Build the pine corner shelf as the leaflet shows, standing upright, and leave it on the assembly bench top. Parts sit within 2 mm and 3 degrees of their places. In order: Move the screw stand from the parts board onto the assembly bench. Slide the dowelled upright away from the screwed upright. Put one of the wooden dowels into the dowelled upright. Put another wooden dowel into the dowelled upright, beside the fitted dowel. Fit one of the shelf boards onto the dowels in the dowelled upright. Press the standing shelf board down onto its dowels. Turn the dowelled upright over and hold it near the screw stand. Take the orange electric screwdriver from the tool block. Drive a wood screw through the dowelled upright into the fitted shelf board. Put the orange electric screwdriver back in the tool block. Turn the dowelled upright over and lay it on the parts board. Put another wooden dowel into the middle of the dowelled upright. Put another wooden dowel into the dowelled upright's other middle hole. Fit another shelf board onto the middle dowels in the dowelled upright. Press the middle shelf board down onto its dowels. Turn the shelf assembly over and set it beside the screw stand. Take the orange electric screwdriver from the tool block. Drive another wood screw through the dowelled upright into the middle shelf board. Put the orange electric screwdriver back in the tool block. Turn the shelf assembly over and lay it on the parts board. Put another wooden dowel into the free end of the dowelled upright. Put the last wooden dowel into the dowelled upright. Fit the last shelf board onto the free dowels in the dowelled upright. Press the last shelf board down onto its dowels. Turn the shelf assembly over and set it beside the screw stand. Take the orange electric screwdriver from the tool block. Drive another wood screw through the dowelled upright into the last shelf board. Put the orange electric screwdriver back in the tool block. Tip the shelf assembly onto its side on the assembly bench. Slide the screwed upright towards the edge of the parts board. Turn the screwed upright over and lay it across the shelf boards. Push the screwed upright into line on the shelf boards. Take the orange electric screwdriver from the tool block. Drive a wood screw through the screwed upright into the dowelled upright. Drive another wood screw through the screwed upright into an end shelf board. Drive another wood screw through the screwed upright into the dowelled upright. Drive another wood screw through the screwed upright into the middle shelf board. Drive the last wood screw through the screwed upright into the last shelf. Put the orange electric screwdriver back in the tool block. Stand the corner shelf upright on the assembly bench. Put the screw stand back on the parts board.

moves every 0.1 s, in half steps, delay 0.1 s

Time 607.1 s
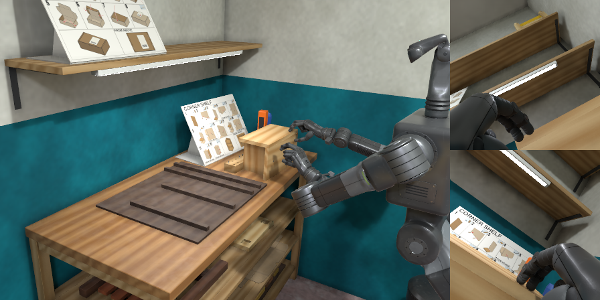C520 R587637686428557540453418532038t515521625i523574625m506575625r490540566l478539559e702646628 L568643634432517571514599491038t515480624i524427625m506427625r490460566l479461560e573641527

Rm500498500
hold
Ri500499500
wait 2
R499500498i499499500m500498500
R499502498
hold
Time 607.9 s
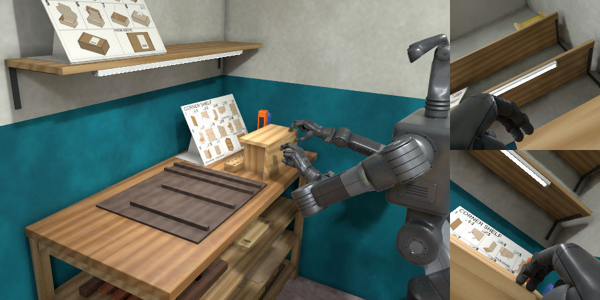C520 R587636686428557540453418532038t515521625i524573626m506574625r490540566l478539559e702646628 L568643634432517571514599491038t515480624i524427625m506427625r490460566l479461560e573641527

R501502497
R501502496
R502502495i500499499
Rm500497499
Rm500496499
hold
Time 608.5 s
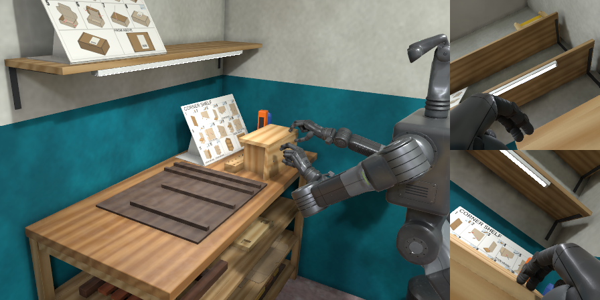C520 R587637686428557540453418532038t515521625i524573625m506574626r490540566l478539559e702646627 L568643634432517571514599491038t515480624i524427625m506427625r490460566l479461560e573641527

hold
Ri500498500m500495499
hold
Rm500494498
hold
R503502497
hold
R504502494
Ri500499501m500494499
hold
